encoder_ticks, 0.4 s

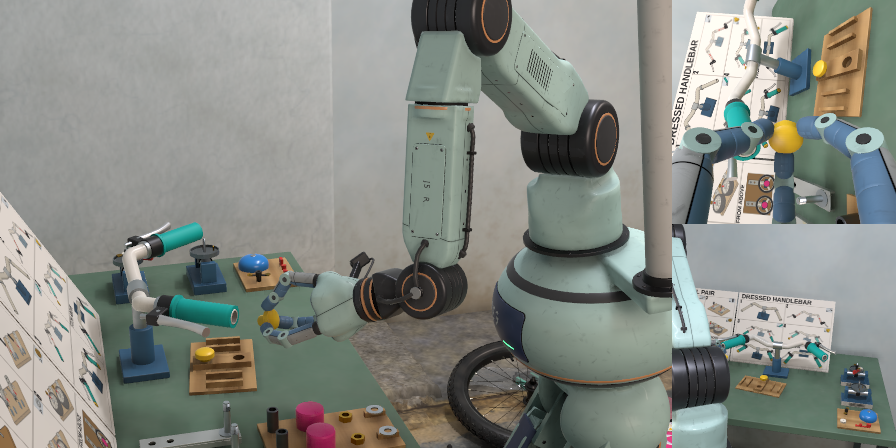R joints -44 43 120 -97 73 -6, 460 151 137, 76 -55 -35, -21 30 -93, 23, tips 0 -18 146, 18 10 146, -16 10 145. Torso joints 289. Base. Camera 575 1472 733, -14 -93 -33, -99 16 -1
1550,2541,3419,942,2875,1985,23,0,-18,146,18,10,146,-16,10,145,289,0,0,2048

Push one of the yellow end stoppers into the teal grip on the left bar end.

1512,2663,3364,860,3095,2138,8,0,9,129,-16,-9,120,15,-9,120,289,0,0,2048
